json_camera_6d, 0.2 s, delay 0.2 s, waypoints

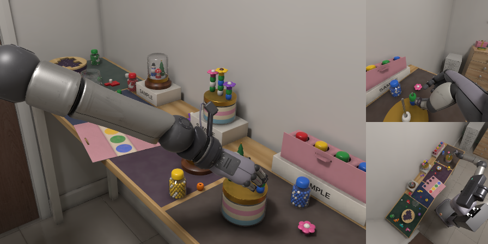R 148 112 802, 49 39 78, 71 33 -62, 14, tips 13 21 105, 13 58 106, 6 37 62, -9 34 55. Base. Camera 609, 1 -88 -47
{"arm": {"position": [0.148, 0.112, 0.802], "rotation": [0.498, -0.859, 0.116, 0.713, 0.331, -0.618], "gripper": 0.014, "thumb": [0.013, 0.021, 0.105], "index": [0.013, 0.058, 0.106], "middle": [0.006, 0.037, 0.062], "ring": [-0.009, 0.034, 0.055]}, "base": [0.000, 0.000, 0.000]}

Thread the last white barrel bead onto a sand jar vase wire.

{"arm": {"position": [0.134, 0.085, 0.797], "rotation": [0.594, -0.803, 0.054, 0.584, 0.384, -0.715], "gripper": 0.014, "thumb": [0.013, 0.021, 0.105], "index": [0.014, 0.057, 0.106], "middle": [0.006, 0.037, 0.061], "ring": [-0.008, 0.034, 0.055]}, "base": [0.000, 0.000, -0.001]}
